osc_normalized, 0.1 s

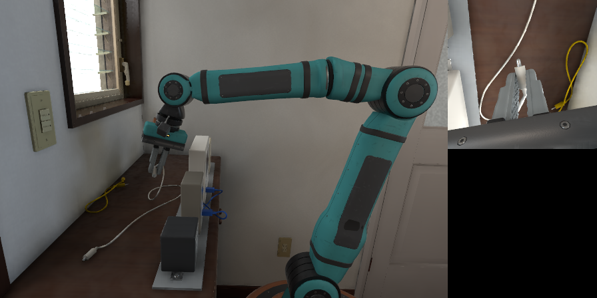R 444 271 132, 20 19 -96, 55 79 27, 11. Camera -121 712 390, 58 -77 -27, -79 -61 4

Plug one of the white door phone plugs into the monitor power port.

[0.069, -0.133, 0.005, -0.023, 0.044, -0.178, 1.00]
